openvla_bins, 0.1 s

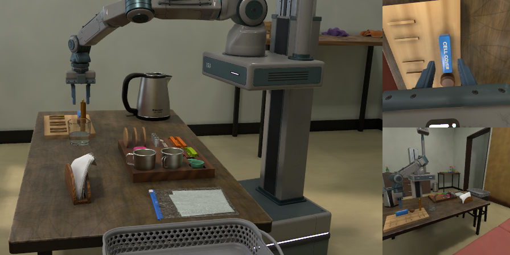R -437 -105 1956, -4 97 25, 96 -4 28, 42. Base. Camera 512, 4 -97 -26

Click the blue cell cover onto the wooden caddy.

128 138 131 128 130 128 96 128 128 128
